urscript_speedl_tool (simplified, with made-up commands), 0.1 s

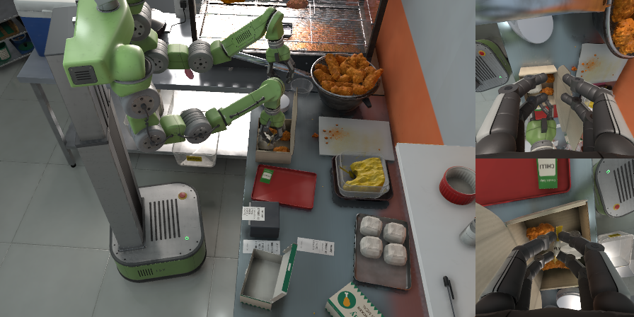R 133 1299 1189, 6 100 -1, -95 6 32, 1, tips 19 -4 148, 18 13 148, -18 8 148, -18 -9 147. L 175 1153 1377, 22 96 -16, 97 -24 -10, 23, tips 18 19 146, 18 -19 147, -18 -19 146, -18 19 147. Base. Camera 1391, 0 77 64, 100 1 0

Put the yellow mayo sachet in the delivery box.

right: speedl(in_tool([-0.058, 0.020, 0.077, 0.01, -0.01, 0.04]), a=5)
right: rq_move(255)
right: set_thumb([0.000, 0.000, 0.000])
right: set_index([0.000, 0.000, 0.000])
right: set_middle([0.000, 0.000, 0.000])
right: set_ring([0.000, 0.000, 0.000])
left: speedl(in_tool([0.002, -0.003, -0.003, 0.00, 0.00, 0.00]), a=5)
left: rq_move(209)
left: set_thumb([0.000, 0.000, 0.000])
left: set_index([0.000, 0.000, 0.000])
left: set_middle([0.000, 0.000, 0.000])
left: set_ring([0.000, 0.000, 0.000])
set_base([0.000, 0.000, 0.00])
